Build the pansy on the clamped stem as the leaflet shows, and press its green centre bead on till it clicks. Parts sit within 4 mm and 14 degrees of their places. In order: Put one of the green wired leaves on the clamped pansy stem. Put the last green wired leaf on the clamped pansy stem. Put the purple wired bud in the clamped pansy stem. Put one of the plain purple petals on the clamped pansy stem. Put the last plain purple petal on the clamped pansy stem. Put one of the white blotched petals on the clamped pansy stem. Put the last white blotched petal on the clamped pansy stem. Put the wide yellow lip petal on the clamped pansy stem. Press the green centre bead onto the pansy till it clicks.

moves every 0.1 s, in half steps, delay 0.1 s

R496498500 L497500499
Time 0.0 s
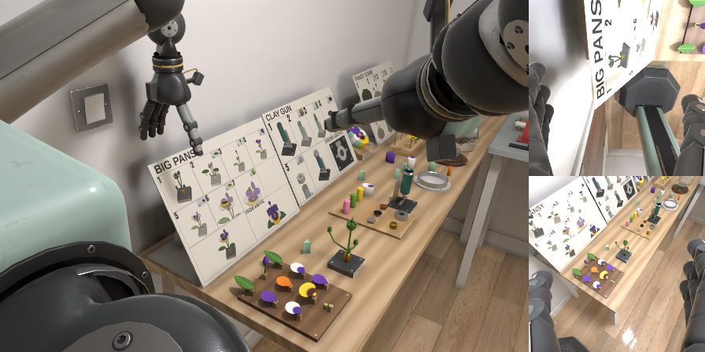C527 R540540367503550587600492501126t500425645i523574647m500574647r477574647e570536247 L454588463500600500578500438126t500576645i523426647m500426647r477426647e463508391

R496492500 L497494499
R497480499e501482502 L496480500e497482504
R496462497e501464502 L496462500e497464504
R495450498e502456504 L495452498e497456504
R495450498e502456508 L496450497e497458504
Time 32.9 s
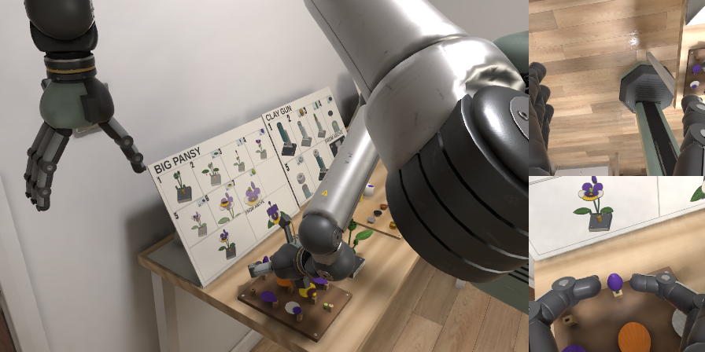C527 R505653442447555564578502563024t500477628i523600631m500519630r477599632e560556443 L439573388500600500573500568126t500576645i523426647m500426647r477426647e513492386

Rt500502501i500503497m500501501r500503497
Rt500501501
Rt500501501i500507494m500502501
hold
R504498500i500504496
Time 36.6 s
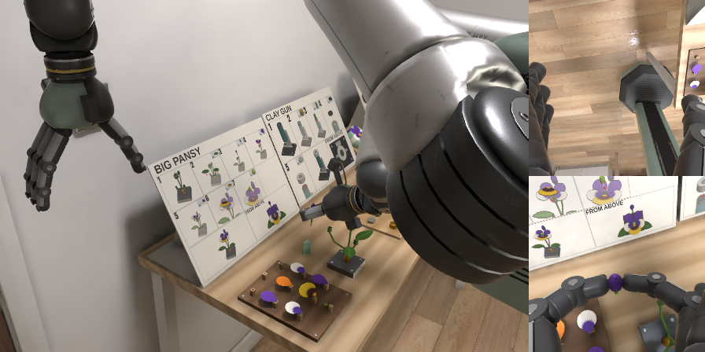C527 R534628461449558563577499564010t500484629i523587641m500512631r477586641e565523453 L439573388500600500573500568126t500576645i523426647m500426647r477426647e513492386

R545516524e556518554
R526518511501502497500e540520533
R511512503e517512514
Re504502503
hold
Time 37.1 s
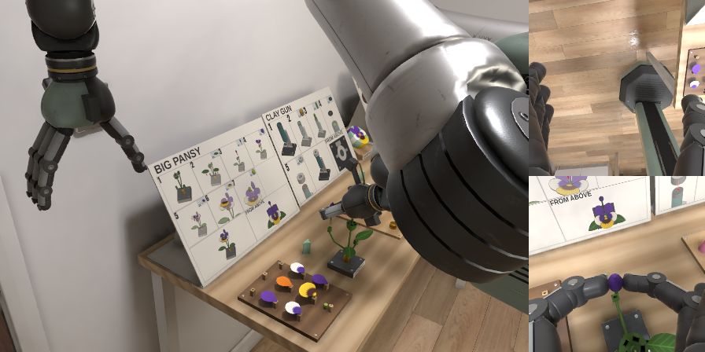C527 R544632468450559564578497563010t500484629i523587641m500512631r477586641e577527465 L440573388500600500573500568126t500576645i523426647m500426647r477426647e513492386

hold
hold
R504498495
hold
R502500492501498502500
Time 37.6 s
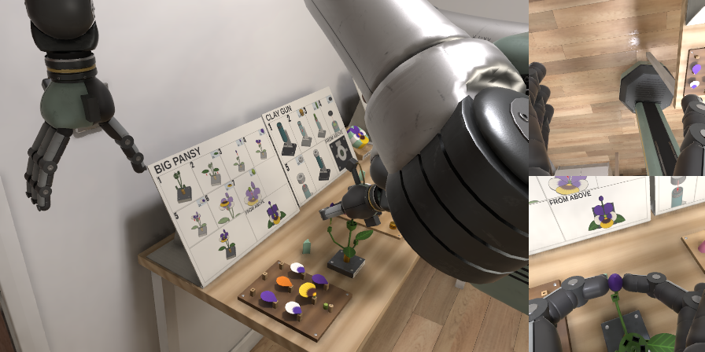C527 R544632468451559564578497563010t500484629i523587641m500512631r477586641e577527465 L440573388500600500573500568126t500576645i523426647m500426647r477426647e513493386

R501502490
R502502492504498503500
hold
R502500495
R502498495
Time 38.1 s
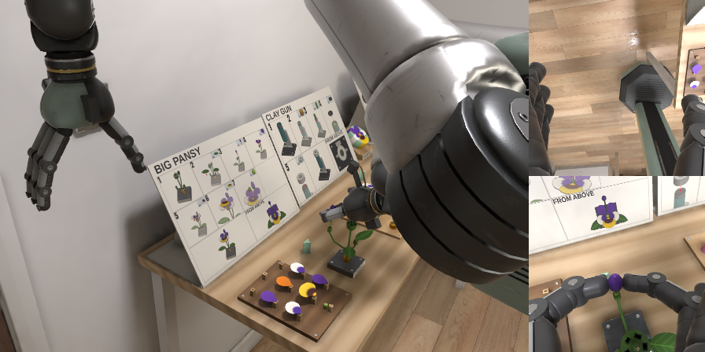C527 R544633467449558564577497564010t500484629i523587641m500512631r477586641e577531464 L439573388500600500573500568126t500576645i523426647m500426647r477426647e513493386

hold
hold
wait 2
R503498494
hold
hold
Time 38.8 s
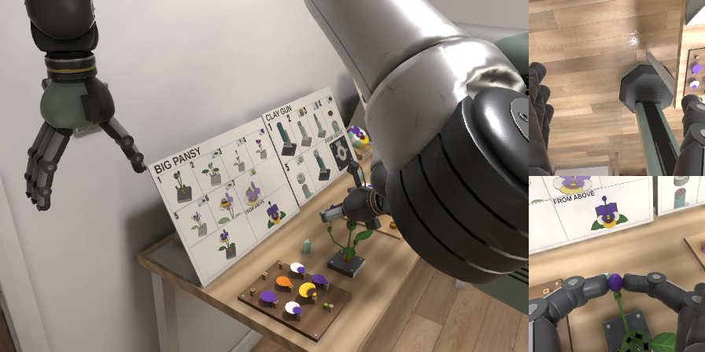C527 R544633466449558564577497564010t500484629i523587641m500512631r477586641e576532464 L439573388500600500573500568126t500576645i523426647m500426647r477426647e513493386

Re488498491
R504498498503502501500e481496485
Re482498487 Le496504500
R502502495
R504504495
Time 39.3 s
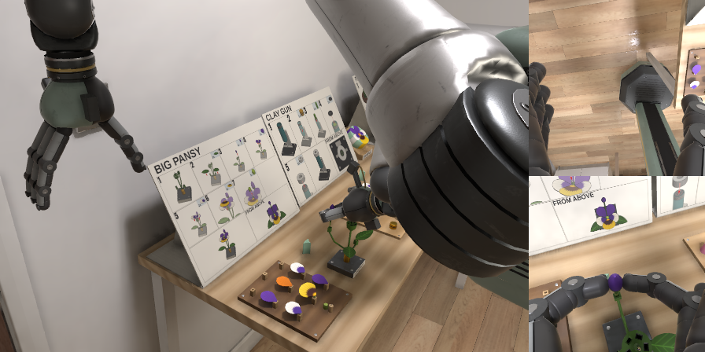C527 R544633467449557564577497564010t500484629i523587641m500512631r477586641e574532462 L440573387501600500573500568126t500576645i523426647m500426647r477426647e513492387

R503500496e504500507
R504504495e508504507 Le495502498
R504506495500500500500
R504506495
R503502496
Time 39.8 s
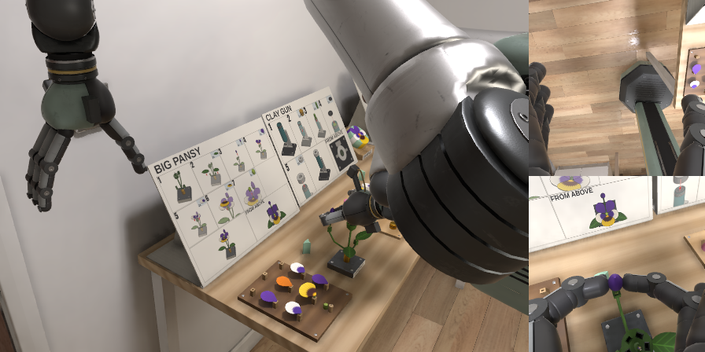C527 R544635467449557565577497564010t500484629i523587641m500512631r477586641e574534462 L440573388500600500573500568126t500576645i523426647m500426647r477426647e513493386

hold
hold
hold
R502502495t500501500m500497499
R502504495t500500501m500499500
R504502495t500499500m500501500e505502504
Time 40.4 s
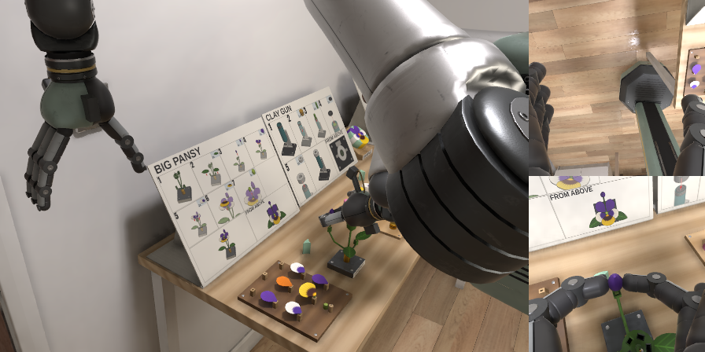C527 R544636467449557565577496564010t500484629i523587641m500512631r477586641e574535462 L440573388500600500573500568126t500576645i523426647m500426647r477426647e513493386

R504502495e506502506
Rt500499499m500501499
Rt500498499m500501499
R503496496t500494500i500501499m500506500r500501499
R503492496t500492500i500508495m500509500r500508495
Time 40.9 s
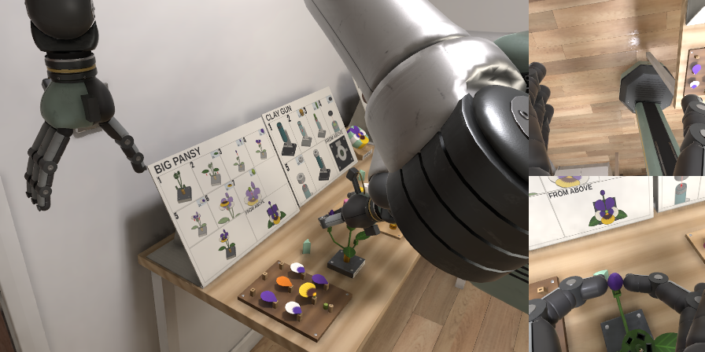C527 R544636467449557565577497564014t500482629i523587641m500514630r477586641e575536463 L440573388500600500573500568126t500576645i523426647m500426647r477426647e513493386

R503482494t500490500i500512492m500511500r500511493e494482497
R504472486498498496500t500493500i500511492m500509500r500511493e487466489 Le495502498
R502472458497492486500i500508493m500505500r500509493e467444468
R500476432494486472500e471432468
R490482428491482462500i500504497r500503497
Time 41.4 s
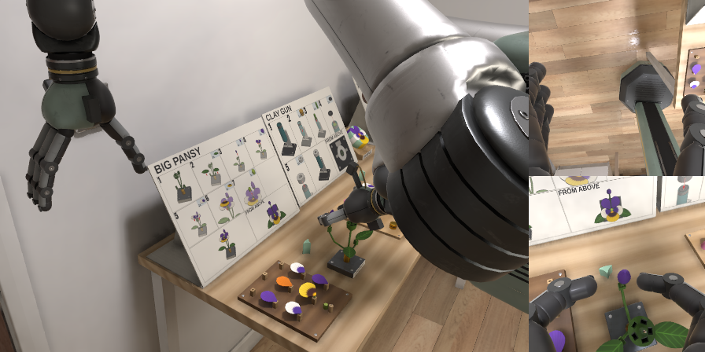C527 R544631461451562561574492567035t500473629i523599632m500526631r477600631e571529460 L440573388500600500573500568126t500576645i523426647m500426647r477426647e513493386

R484496433487476455500r500503497e536440519
R479504436483470452500e546458530
R475514434479462448500e561498549
R471524434472454445500e561534553
R472538445469452446500e541540537
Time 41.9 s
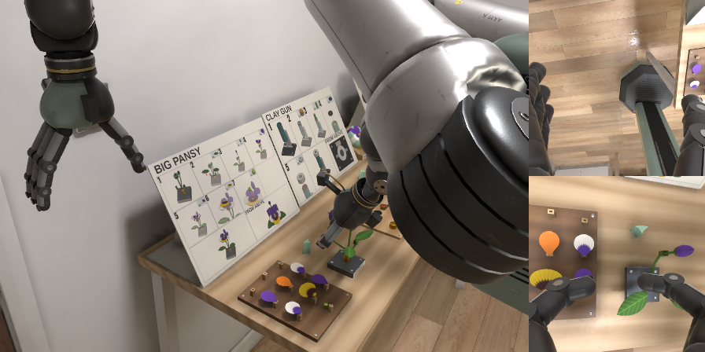C527 R539633443470587540544476587036t500472629i523603629m500526631r477600632e577517463 L439573388500600500573500568126t500576645i523426647m500426647r477426647e513493386

R476552456468452454500e512536514
R485566472471458463500r500504496
R494572489477468474500
R505564504485482485500r500503497
R510552510493490495500
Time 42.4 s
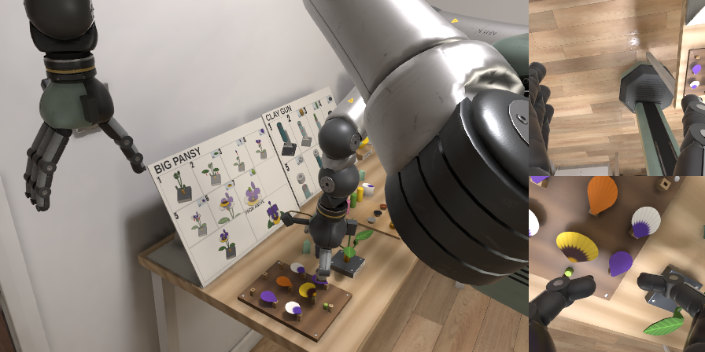C527 R535650434495599510501490600036t500472629i523603629m500526631r477600632e580528467 L439573387500600500573500568126t500576645i523426647m500426647r477426647e513493386

R510534510497496499500
R507518508r500503498
R504508503
Rr500503497
hold
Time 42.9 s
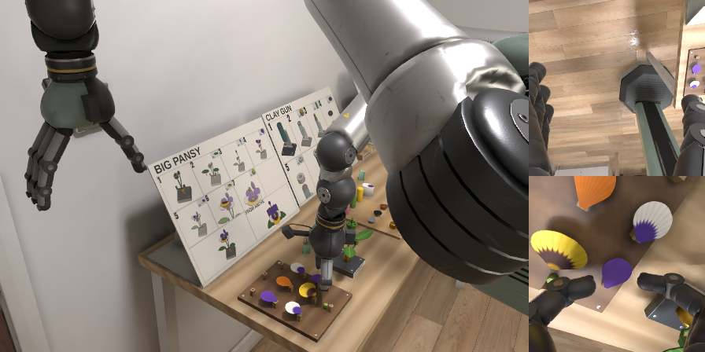C527 R536657436496600508499492600036t500472629i523603629m500526631r477601630e581534467 L440573388500600500573500568126t500576645i523426647m500426647r477426647e513493386

hold
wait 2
R501498502
hold
R500498500
hold
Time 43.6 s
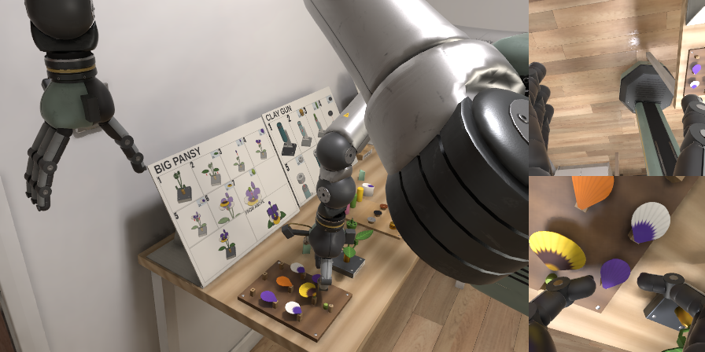C527 R536657437496600508499492600036t500472629i523603629m500526631r477603629e581534467 L439573388500600500573500568126t500576645i523426647m500426647r477426647e513493386

hold
R502502499
R500506500
R501510502
R503512501
R502510499
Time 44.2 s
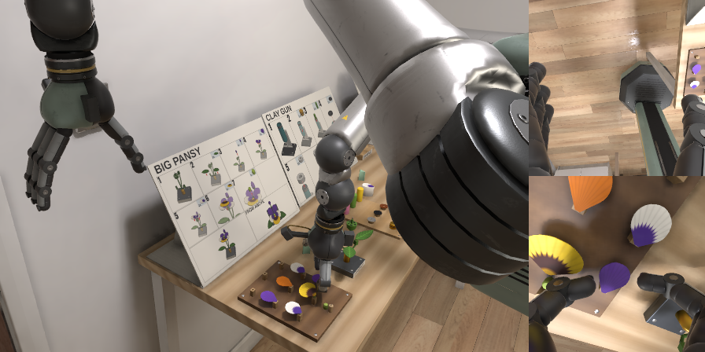C527 R536659437496600508499492600036t500472629i523603629m500526631r477603629e581535467 L439573388500600500573500568126t500576645i523426647m500426647r477426647e513493386

R501506497
hold
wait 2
Rt500504500m500496500
Rt500505500m500495500
Rt500505500m500495500
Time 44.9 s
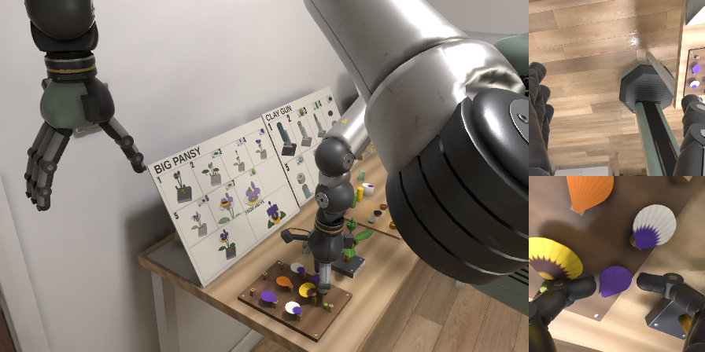C527 R536660437496600508499492600033t500473629i523603629m500524631r477603629e580537467 L439573388500600500573500568126t500576645i523426647m500426647r477426647e513493386

Rm500495500
Rt500503500m500495500
hold
Rt500499499m500498499r500499501
Rt500501498i500497502m500497498r500495504
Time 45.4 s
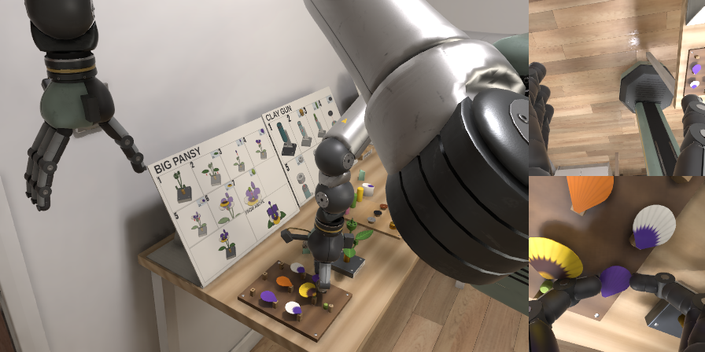C527 R536660437496600508499492600024t500477629i523603629m500519631r477603629e580536467 L439573388500600500573500568126t500576645i523426647m500426647r477426647e513493386

Ri500495504r500494505
Rt500503499i500494505m500496498r500494505
Ri500494505m500496499r500494505
Ri500494505r500494505
Rt500502500i500495504r500493505
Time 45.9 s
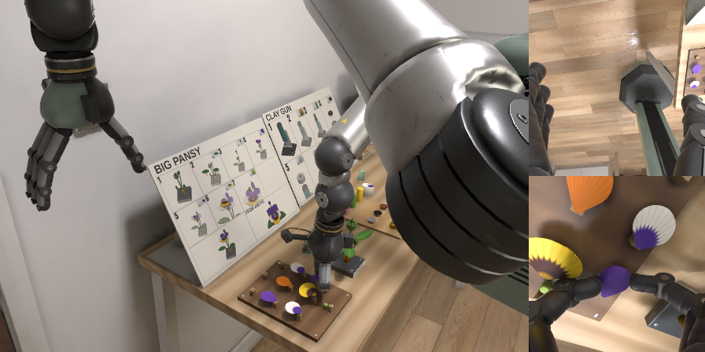C527 R536660437496600508499492600023t500477628i523596635m500519630r477595635e580536467 L439573388500600500573500568126t500576645i523426647m500426647r477426647e513493386

R502496499i500497502m500495498r500496503
R502490499i500500499
R502486499
R504482498i500498501e508494507
R505470497t500503499i500495503e518498513
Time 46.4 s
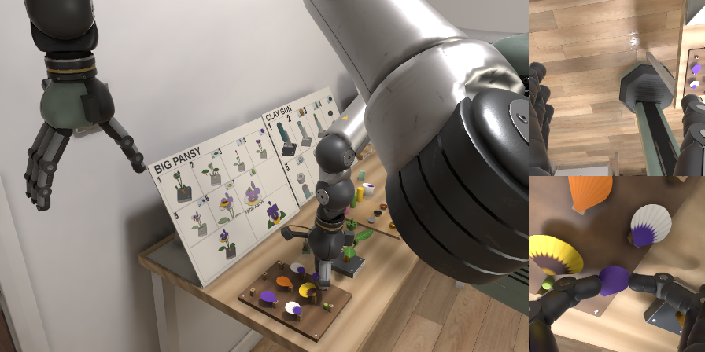C527 R536658437495600508499492600023t500477629i523592637m500518630r477590639e581535467 L439573388500600500573500568126t500576645i523426647m500426647r477426647e513493386

R509448495e522486515
R515422499500504500500e526460515
R521396505500510500500e537432518
R529394525500522500500e553430522
R536410558501538502500e571442525
